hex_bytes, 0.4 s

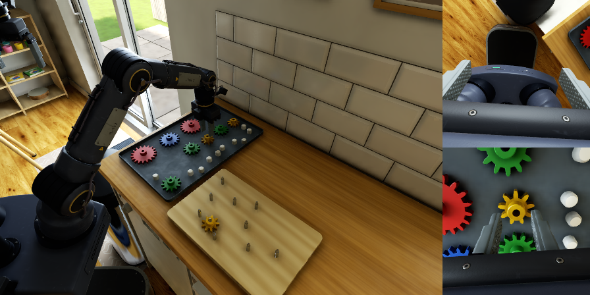R -68 660 824, 0 100 0, 71 0 -70, 36. L -600 341 755, 0 100 0, 100 0 1, 110. Base. Camera 1627, -1 67 74, 100 2 0

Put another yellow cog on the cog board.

7EE806907800800800AC7800800800800800800000800800800
